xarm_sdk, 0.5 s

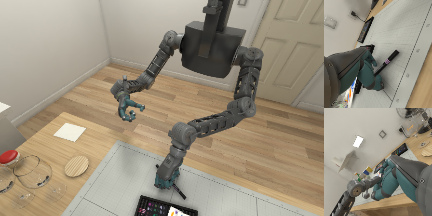R 652 -74 172, -3 99 -10, 100 4 4, 26, tips 16 18 107, 17 75 108, 6 44 74, -10 40 66. L 769 146 -1, 13 33 -94, -94 34 -1, 19, tips 16 -23 105, 17 -69 106, 6 -44 74, -10 -40 66. Base. Camera 1024 236 653, -65 -36 -67, -51 86 3
right.set_servo_cartesian([652.1, -73.8, 172.4, 160.7, -83.8, 111.2])
right.set_gripper_position(232)
right.move_thumb(16.1, 18.4, 106.7)
right.move_index(16.5, 75.5, 107.6)
right.move_middle(6.0, 43.7, 74.4)
right.move_ring(-9.8, 40.2, 66.2)
left.set_servo_cartesian([769.2, 146.0, -0.5, -179.3, 20.7, -109.3])
left.set_gripper_position(165)
left.move_thumb(16.0, -22.6, 105.5)
left.move_index(17.2, -69.1, 106.1)
left.move_middle(6.0, -43.5, 74.3)
left.move_ring(-9.9, -40.5, 65.8)
base.move(0.0, 0.0, 0.0)

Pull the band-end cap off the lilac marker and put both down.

right.set_servo_cartesian([651.2, -74.7, 171.8, 161.3, -83.8, 110.7])
right.set_gripper_position(231)
right.move_thumb(16.0, 18.6, 106.8)
right.move_index(16.2, 75.6, 108.3)
right.move_middle(6.0, 43.7, 73.7)
right.move_ring(-9.8, 40.4, 66.8)
left.set_servo_cartesian([766.2, 143.9, -4.8, -179.7, 20.7, -109.3])
left.set_gripper_position(106)
left.move_thumb(17.0, -27.9, 106.4)
left.move_index(17.2, -64.2, 107.8)
left.move_middle(6.0, -43.6, 74.8)
left.move_ring(-9.3, -40.5, 66.0)
base.move(0.0, 0.1, 0.0)
